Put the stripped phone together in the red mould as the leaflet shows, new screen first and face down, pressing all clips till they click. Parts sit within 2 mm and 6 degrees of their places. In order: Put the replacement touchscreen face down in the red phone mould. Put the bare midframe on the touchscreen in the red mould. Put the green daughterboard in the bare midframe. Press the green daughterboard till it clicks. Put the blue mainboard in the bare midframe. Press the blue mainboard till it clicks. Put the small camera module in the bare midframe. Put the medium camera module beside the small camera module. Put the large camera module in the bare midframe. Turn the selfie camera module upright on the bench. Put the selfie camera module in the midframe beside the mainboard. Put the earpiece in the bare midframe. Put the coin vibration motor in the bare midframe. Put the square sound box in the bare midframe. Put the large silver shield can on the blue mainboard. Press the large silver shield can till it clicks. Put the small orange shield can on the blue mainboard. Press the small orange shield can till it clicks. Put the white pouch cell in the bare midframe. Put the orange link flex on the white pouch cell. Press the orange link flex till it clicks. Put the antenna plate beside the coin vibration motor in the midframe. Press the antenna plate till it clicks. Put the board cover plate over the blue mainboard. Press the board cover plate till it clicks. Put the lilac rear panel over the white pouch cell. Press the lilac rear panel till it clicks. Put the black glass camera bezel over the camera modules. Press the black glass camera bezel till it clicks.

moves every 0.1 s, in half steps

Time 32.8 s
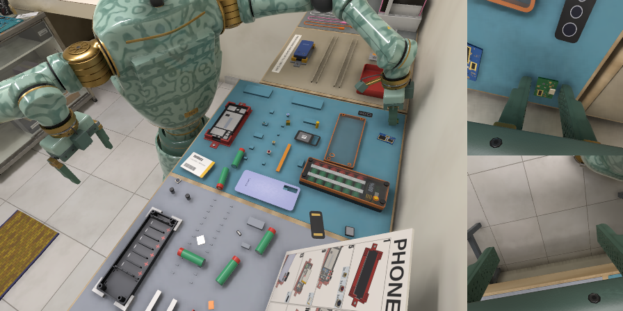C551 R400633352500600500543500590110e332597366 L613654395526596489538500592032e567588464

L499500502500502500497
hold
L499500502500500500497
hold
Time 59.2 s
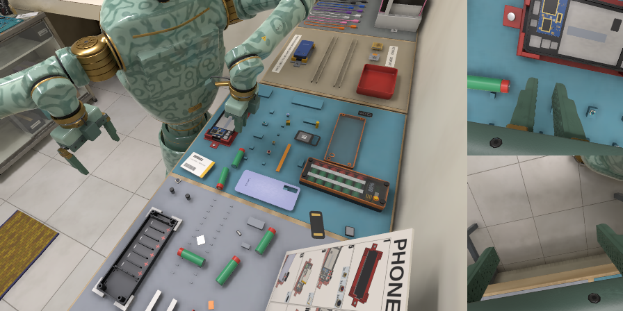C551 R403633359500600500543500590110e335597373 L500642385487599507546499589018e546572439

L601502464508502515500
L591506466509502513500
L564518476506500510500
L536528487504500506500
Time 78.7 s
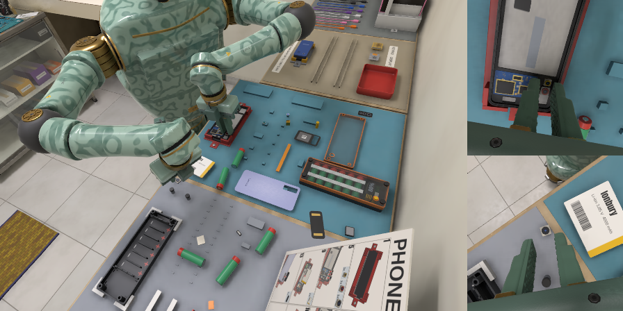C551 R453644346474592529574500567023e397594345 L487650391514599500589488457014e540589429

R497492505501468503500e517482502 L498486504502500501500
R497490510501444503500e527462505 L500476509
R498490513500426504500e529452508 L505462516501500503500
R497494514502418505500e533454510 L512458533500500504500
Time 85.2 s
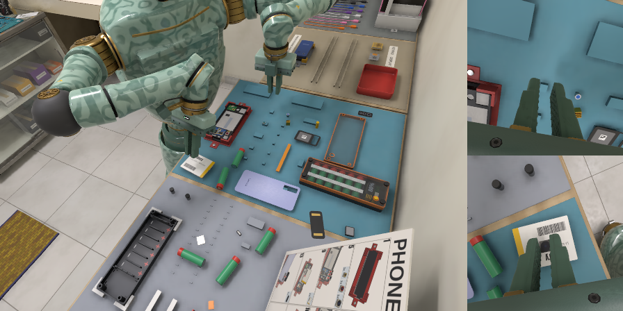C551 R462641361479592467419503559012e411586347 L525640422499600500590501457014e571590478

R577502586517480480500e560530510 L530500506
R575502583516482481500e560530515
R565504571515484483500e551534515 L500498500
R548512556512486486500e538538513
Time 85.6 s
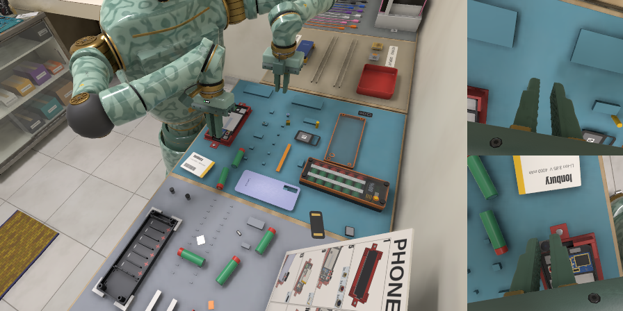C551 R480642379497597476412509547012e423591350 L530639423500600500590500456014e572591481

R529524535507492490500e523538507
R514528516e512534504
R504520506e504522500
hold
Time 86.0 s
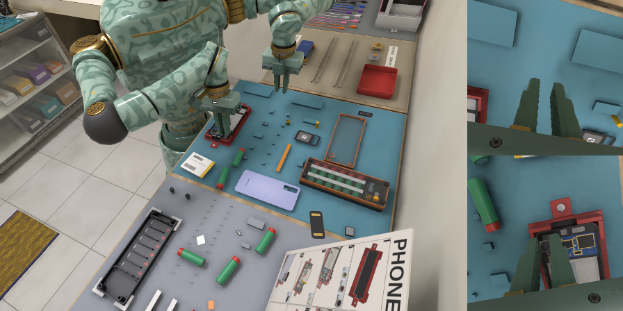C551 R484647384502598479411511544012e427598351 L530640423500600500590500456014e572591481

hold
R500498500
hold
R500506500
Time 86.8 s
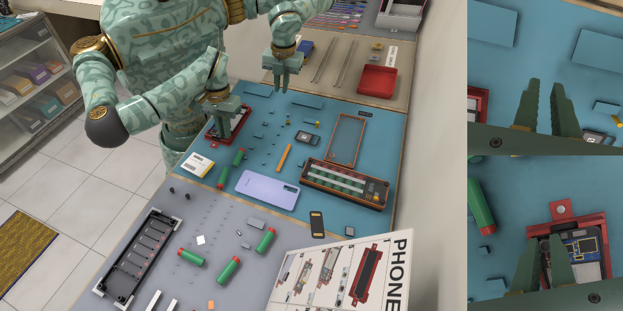C551 R484650384502598479411511544012e426600351 L530640423500600500590500456014e572591481

R496502500
R494500499
R492500498
hold
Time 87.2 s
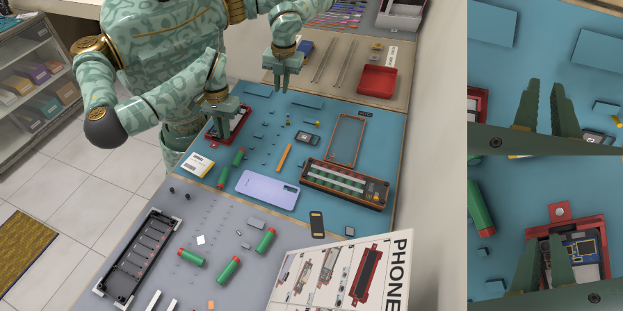C551 R483650384503598479411512544012e426600350 L530640423500600500590500456014e572591481

hold
hold
R497498501500500500500
hold
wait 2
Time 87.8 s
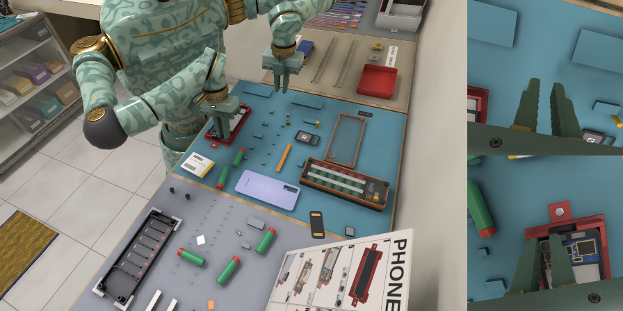C551 R483650384503598479411512544012e425601350 L530640423500600500590500456014e572591481

R497500501499500502505
hold
hold
R500498500
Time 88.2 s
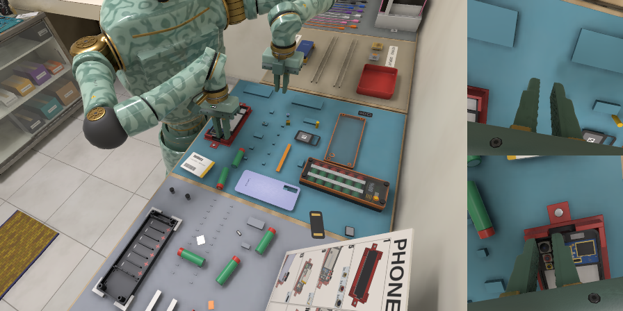C551 R483650384503598479411512544017e425600350 L530640422500600500590500456014e572591481

hold
hold
R497494501 L496500498502506496504
R497484501 L488500492506526492500
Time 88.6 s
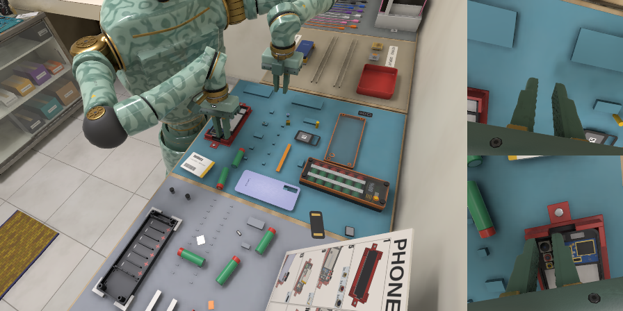C551 R483649384503598479411512544017e425600350 L530640422502600501588499453018e572590480

R495472493504500502500 L481500484510546489500
R487460478508500502500 L476500477513562484500
R478456455513500500500 L472502475514570480500
R466468431521500502500 L469502473514572480500
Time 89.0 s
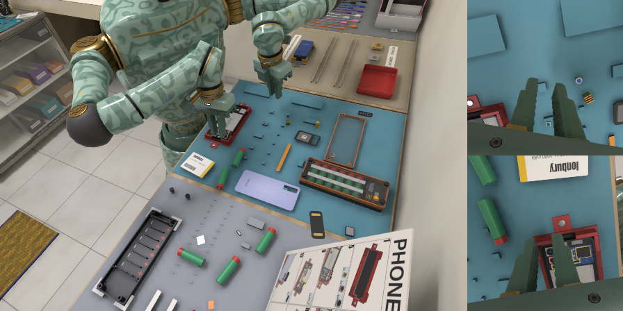C551 R481642379502599484411509544017e420596348 L526640418513599506563497423018e568588466

R460484419525500504500 L470502471513572480500
R466492431521500502500 L472502470509572478500e467504432
R476494454513500500500 L473500469505572478500e468512439
R489496481 L472500468503572477500e471514447
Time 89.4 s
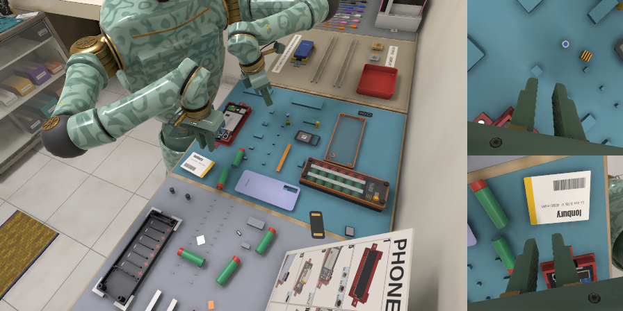C551 R473640364501600501411500545017e406599345 L519641411533594500508497400018e562589452

L470500467498572477500e470510453
R500498500499500502500 L469500464497572476500e476504463
L472504468496566478500e480516469
L476506472496554482500
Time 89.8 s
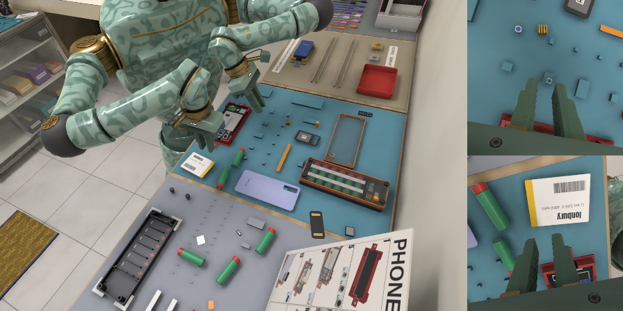C551 R473640364500600500411500545017e405599345 L513642403543588479458499409018e556591444

L482508482497538487500
L491506491
hold
L499500502500500500500
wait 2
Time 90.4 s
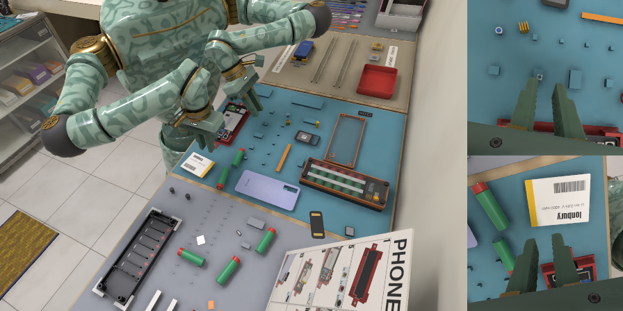C551 R473640364500600500411500545017e405599345 L512643402544586473447500415018e555595441

hold
R501500503 L501498503
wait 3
L502500501
L503504499
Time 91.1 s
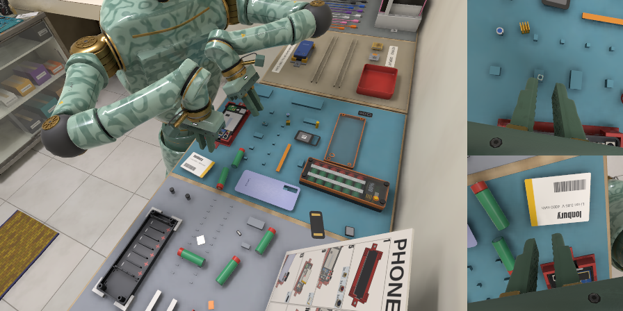C551 R473640364500600500411500545017e406599345 L512643402544586473447500415018e555595442

L504508500500502500500
L504510500
L504508500500502500500
L504508500500502500500
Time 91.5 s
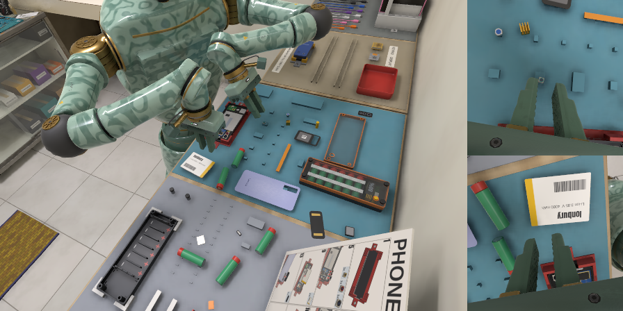C551 R473640364500600500411500545017e406599345 L513645401544586473446500416018e556597443

L505508498500504500500
L505508498
L504508500
L504510500498502499500
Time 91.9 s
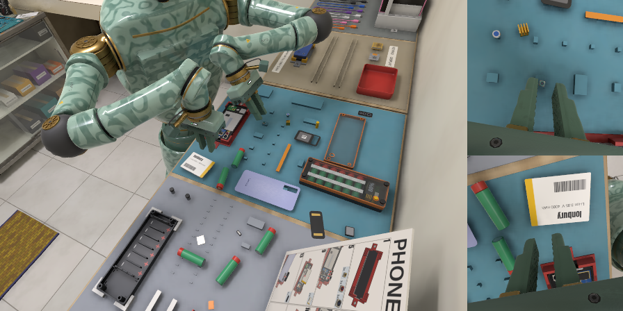C551 R473640364500600500411500545017e406599345 L514647401543586472445500417018e557601444

L504510500
L504508500500502500500e504506506
L503508499500502500500e504500505
L504508497500504500500e504500505
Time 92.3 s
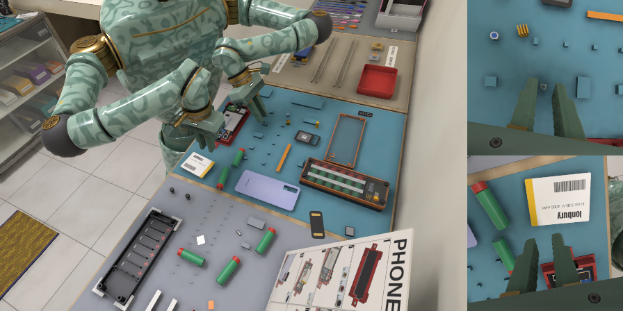C551 R473640364500600500411500545017e406599345 L515649401543586471443500417018e558602445

L505510498e505504507
L507508499500502500500
L504508502500502500500
L503510499
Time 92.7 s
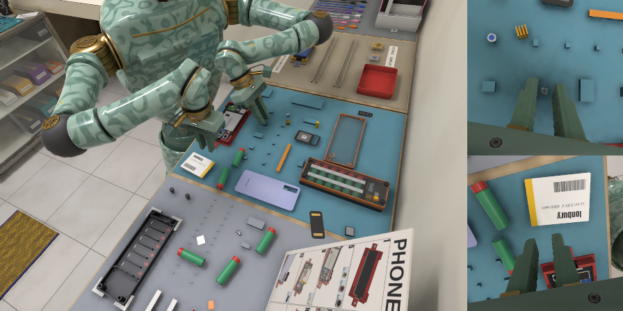C551 R473640364500600500411500545017e406599345 L516651400542586470442500419018e559604447

L503510499500502500500
L502510501
L502510501
L499510502
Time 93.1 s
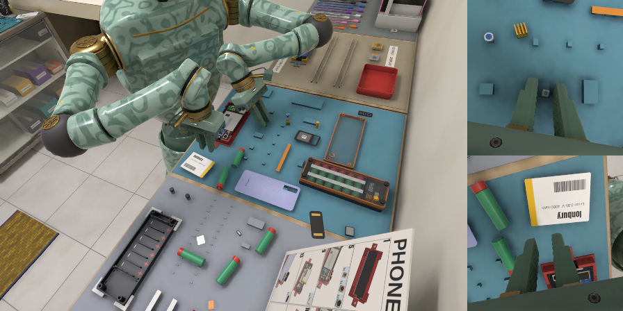C551 R473640364500600500411500545017e406599345 L517653400542586470441500419018e559607447

L499508502
L500498500
hold
hold
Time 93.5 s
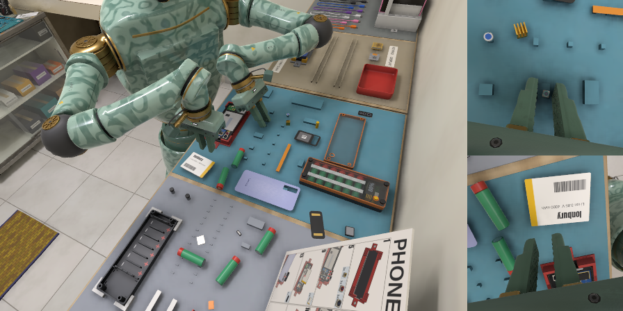C551 R473640364500600500411500545017e406599345 L517653400542586470441500419018e559607447

hold
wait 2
L497490501
L497482501498502499500
L497486501
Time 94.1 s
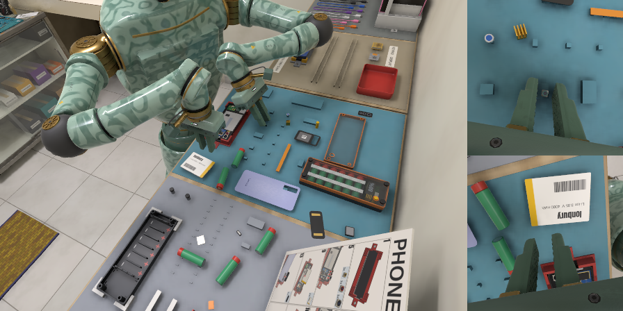C551 R473640364500600500411500545017e406599345 L517652400542586469441500419018e559605447

hold
hold
L499498502500500500488
L499498502
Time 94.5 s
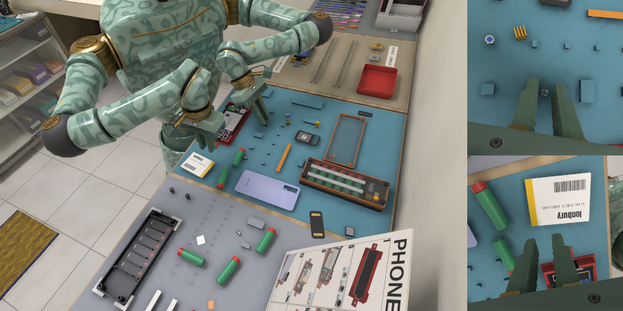C551 R473640364500600500411500545017e406599345 L517651400542585469440500420016e559605447

hold
hold
hold
hold
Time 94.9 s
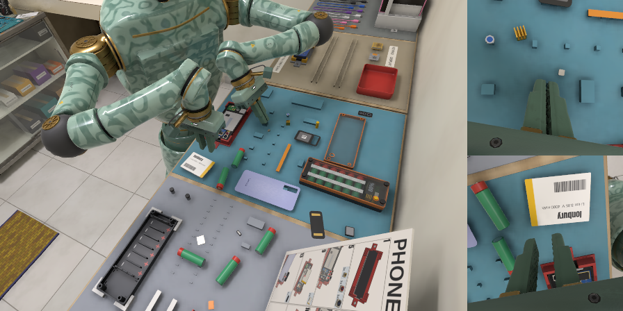C551 R473640364500600500411500545017e406599345 L517651400542585469441500420002e559605447

hold
hold
L500496500
L499494502500500500516
hold
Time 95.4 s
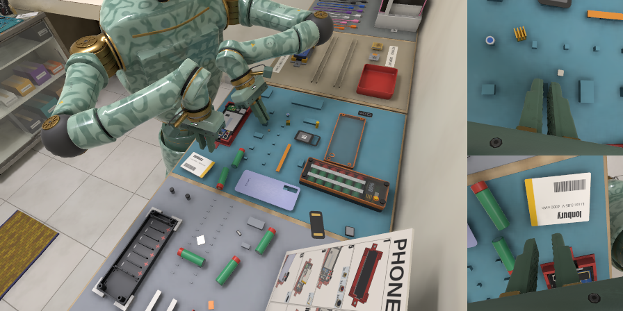C551 R473640364500600500411500545017e406599345 L517651400542585469440500420007e559604447

hold
L500498500
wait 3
L493488505
L487478509
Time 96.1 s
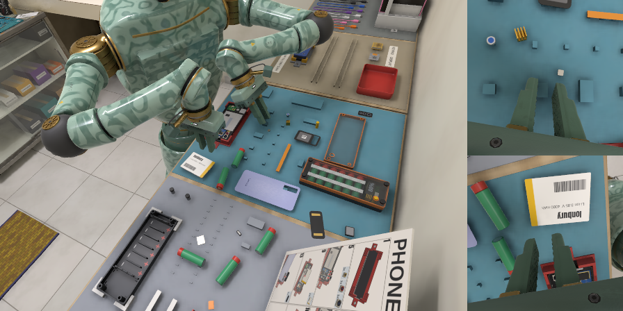C551 R473640364500600500411500545017e406599345 L517650400542585469441500420018e559603447

L486474511
L487478509
L492486507
hold
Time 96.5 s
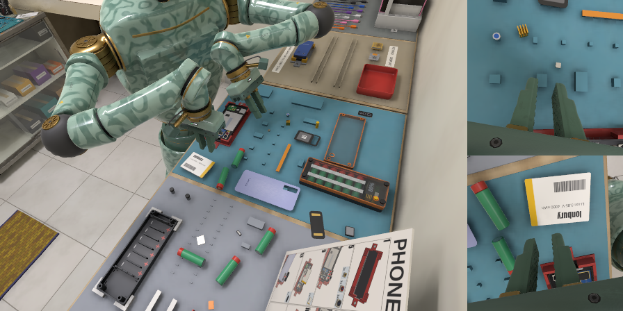C551 R473640364500600500411500545017e406599345 L514645402542585469441500420018e558597445

hold
L500498500
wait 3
L498498499
hold
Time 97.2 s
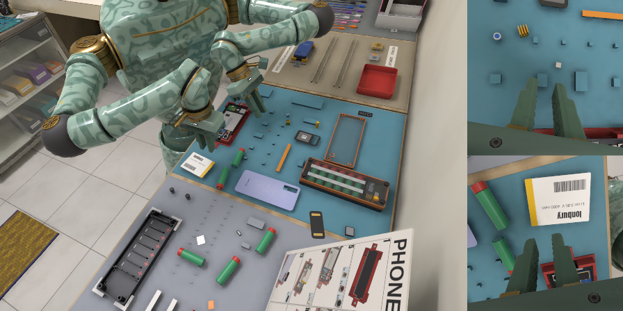C551 R473640364500600500411500545017e406599345 L514645402542585469441500420018e558597445

hold
hold
L507482490492500489500
L516466477481498475497
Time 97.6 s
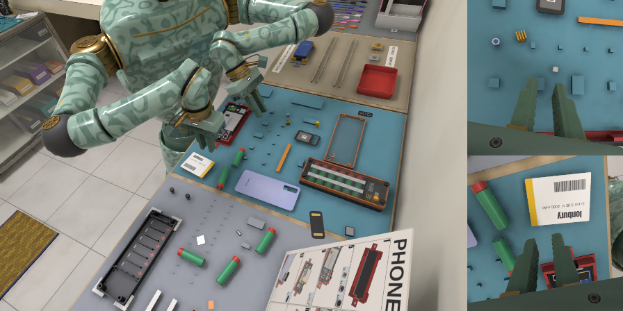C551 R473640364500600500411500545017e406599345 L515643400546582466441500419018e557595445

L521476463473496461500
L524498458469494455500e448448451
L518520469476496468500e452464458
L510528485487498482500e465480471
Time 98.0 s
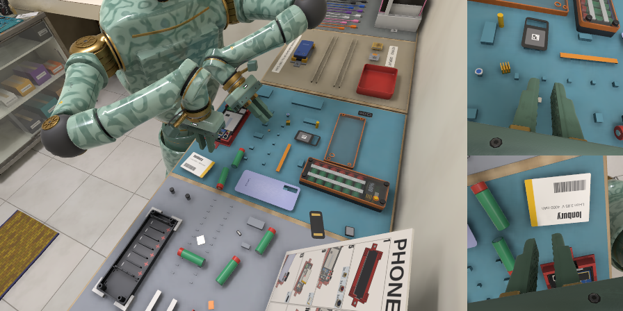C551 R473640364500600500411500545017e406599345 L519644393566560455444500417015e549585436

L504522497
hold
hold
L499500502
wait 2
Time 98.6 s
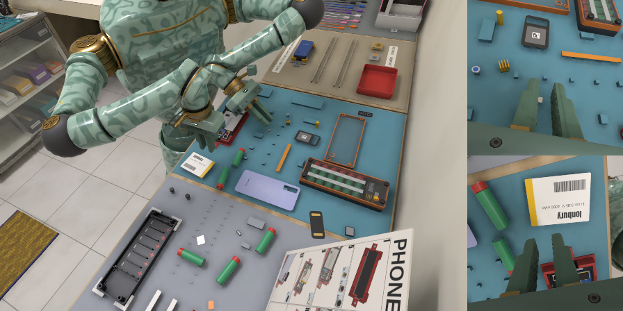C551 R473640364500600500411500545017e406599345 L520646393567559454444500417015e547585435

hold
L499500502
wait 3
L499502502
L499506502
L499508502
L500510500
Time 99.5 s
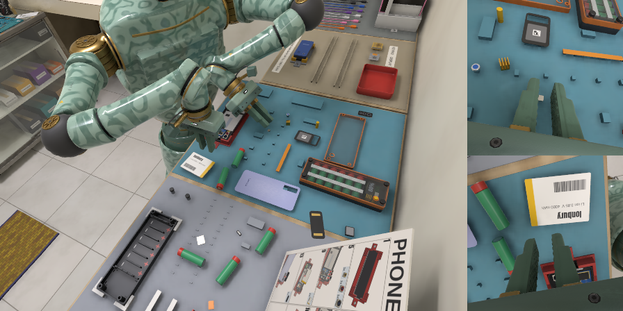C551 R473640364500600500411500545017e406599345 L520647393567559454444500417015e546586434

L500510500
L499508502
L499508502
L499510502
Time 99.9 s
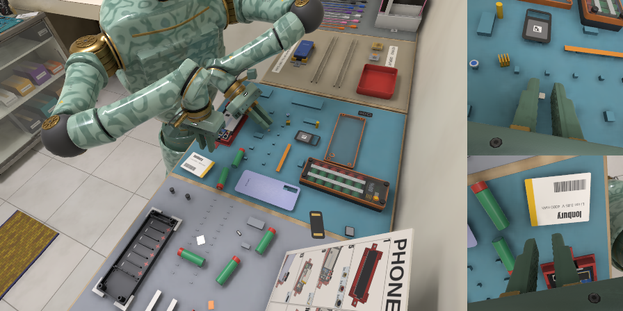C551 R473640364500600500411500545017e406599345 L520649393567559454444500417015e546587434

L499510502
L499510502
L499508502
L500508500
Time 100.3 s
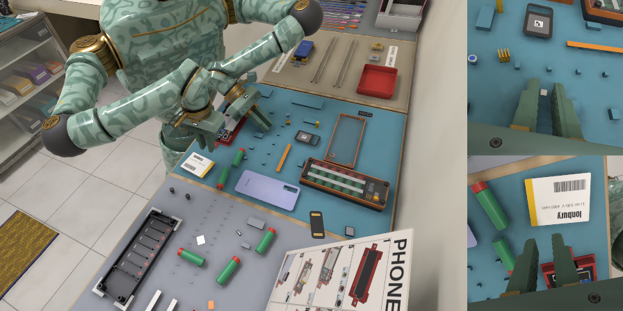C551 R473640364500600500411500545017e406599345 L520651393567559455444500417015e546589433

L500510500
L499510502
L499508502
L499498502
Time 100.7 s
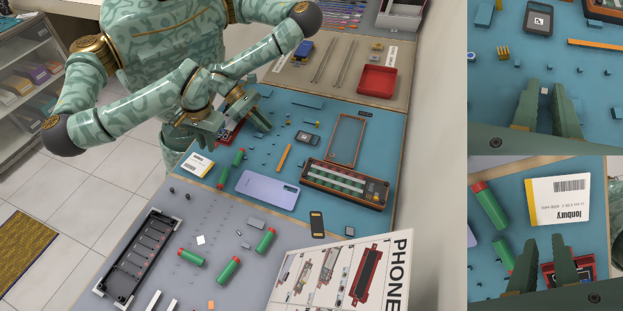C551 R473640364500600500411500545017e406599345 L520653393567558454444500417015e546590433

hold
hold
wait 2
L500500500
hold
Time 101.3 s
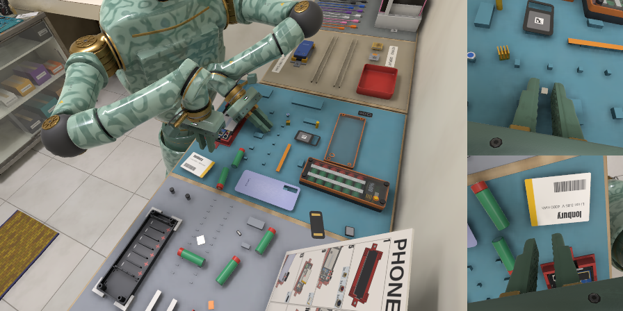C551 R473640364500600500411500545017e406599345 L520653393567559454444500417015e546590433

L502500501
L503500499500500500497
L503500499500500500496
hold
